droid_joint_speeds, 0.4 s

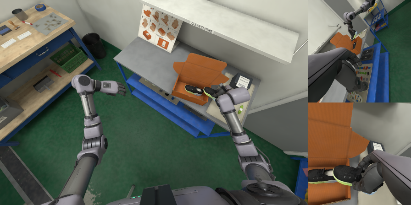R joints -2 39 112 14 -82 77, 470 -477 145, 19 23 -96, 52 -85 -10, 35, tips 15 21 124, 23 70 125, 5 73 125, -13 72 122, -32 68 110. L joints 31 9 91 60 -109 -75, 544 181 167, 12 -18 -98, 10 98 -17, 52, tips 15 -13 125, 24 -80 126, 5 -80 126, -14 -80 122, -35 -80 109. Torso joints 551. Base. Head -8 69. Camera 215 -8 788, 36 -5 -93, -14 -99 0

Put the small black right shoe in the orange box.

[0.30, -0.43, -0.20, 0.41, 0.27, -1.36, 0.79, 0.000, 0.000, 0.000, 0.000, 0.000, 0.000, 0.000, 0.000, 0.000, 0.000, 0.000, 0.000, 0.000, 0.000, 0.000, 0.00, 0.00, 0.01, 0.00, 0.00, 0.00, 0.46, 0.000, 0.000, 0.000, 0.000, 0.000, 0.000, 0.000, 0.000, 0.000, 0.000, 0.000, 0.000, 0.000, 0.000, 0.000, 0.000, 0.000, 0.000, 0.000, 0.00, 0.00]
